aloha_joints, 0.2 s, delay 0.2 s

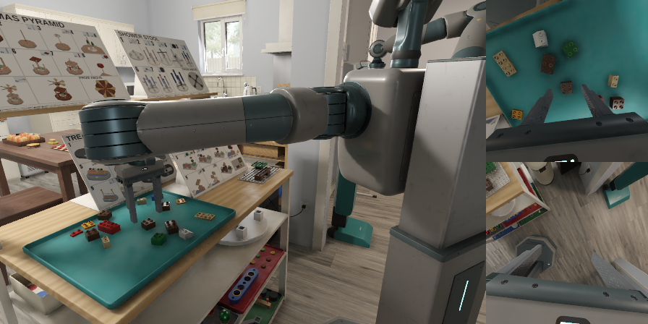R joints -16 130 21 118 125 -73 36, 460 -388 305, 0 0 -100, 0 -100 0, 128. L joints 87 96 -97 109 87 -80 -143, 394 622 56, 1 0 -100, -39 92 0, 74. Torso joints 682. Base. Camera -431 671 458, 87 -40 -30, -42 -91 -1
[1.513, 1.667, -1.692, 1.904, 1.517, -1.393, -2.496, 0.58, -0.274, 2.272, 0.359, 2.063, 2.184, -1.276, 0.625, 1.00, 0.682, 0.000, 0.000, 0.000]

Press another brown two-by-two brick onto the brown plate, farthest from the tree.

[1.536, 1.666, -1.721, 1.896, 1.516, -1.393, -2.506, 0.58, -0.273, 2.273, 0.359, 2.063, 2.185, -1.278, 0.625, 1.00, 0.682, 0.000, 0.000, 0.000]
